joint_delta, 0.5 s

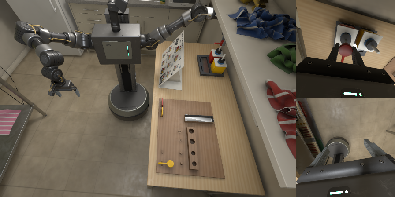R joints 136 33 -128 103 -73 35 152, 511 -299 154, 0 0 -100, 0 -100 0, 110. L joints 2 130 -77 52 -50 74 -46, 59 856 215, 0 0 -100, 99 -10 0, 38. Torso joints 613. Base. Camera 1070 183 949, -54 4 -84, 4 100 2

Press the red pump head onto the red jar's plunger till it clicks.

R500499501500500500501500 L517495509517493469504491
